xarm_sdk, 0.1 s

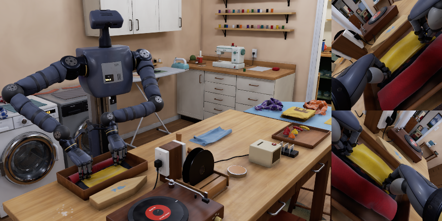R 484 -335 33, 1 6 -100, 93 37 3, 0, tips 14 43 124, 19 51 126, 4 47 124, -13 47 122, -28 49 109. L 448 -176 33, 3 -6 -100, -100 0 -3, 0, tips 14 -45 125, 20 -53 126, 4 -52 126, -12 -47 121, -28 -48 109. Base. Camera 1726 -776 734, -78 55 -30, 58 81 -2
right.set_servo_cartesian([484.2, -335.4, 32.9, 178.0, -3.1, 111.8])
right.set_gripper_position(0)
right.move_thumb(13.8, 42.6, 124.4)
right.move_index(19.5, 51.3, 125.8)
right.move_middle(4.2, 47.0, 123.7)
right.move_ring(-12.6, 46.9, 121.8)
right.move_little(-27.6, 49.0, 109.5)
left.set_servo_cartesian([447.8, -176.2, 32.6, -178.1, -3.2, -90.3])
left.set_gripper_position(0)
left.move_thumb(14.1, -44.6, 124.5)
left.move_index(20.1, -52.7, 126.3)
left.move_middle(4.1, -52.2, 125.8)
left.move_ring(-12.3, -46.7, 121.4)
left.move_little(-27.8, -48.4, 109.4)
base.move(0.0, 0.0, 0.0)

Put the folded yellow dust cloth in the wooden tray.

right.set_servo_cartesian([484.3, -335.6, 32.9, 178.0, -3.1, 111.8])
right.move_thumb(17.8, 64.8, 113.5)
right.move_index(20.0, 37.3, 119.9)
right.move_middle(4.4, 46.9, 122.6)
right.move_ring(-13.1, 50.3, 122.3)
right.move_little(-28.6, 52.0, 110.0)
left.set_servo_cartesian([447.8, -175.9, 32.5, -178.1, -3.1, -90.3])
left.move_thumb(17.6, -66.6, 114.5)
left.move_index(19.8, -39.1, 120.7)
left.move_middle(4.5, -47.1, 122.6)
left.move_ring(-12.8, -50.7, 121.9)
left.move_little(-28.3, -51.9, 109.9)
